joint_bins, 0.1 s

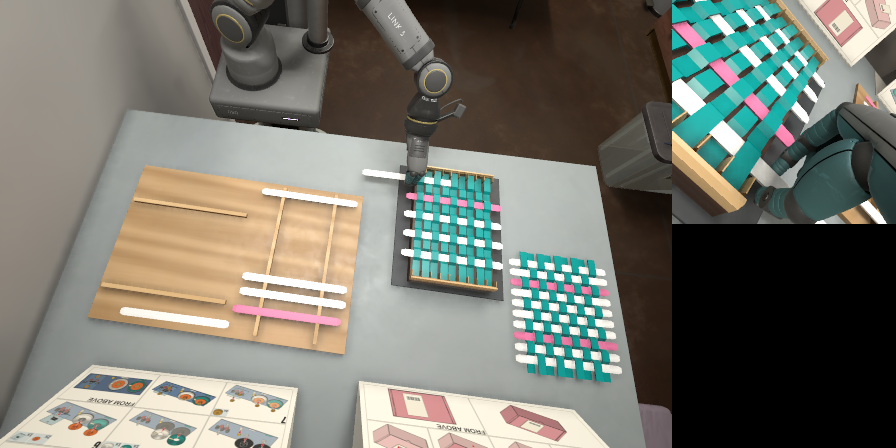R joints -76 33 -14 89 -35 48 88, 354 421 37, 0 0 -100, 100 -3 0, 5, tips 13 27 104, 13 52 105, 5 37 61. Torso joints 476. Base. Camera 717 257 690, -33 1 -94, -10 99 5

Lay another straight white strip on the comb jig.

128 128 128 128 128 128 128 11 128 128 128 128 128 128 128 128 128 128 128 128 128
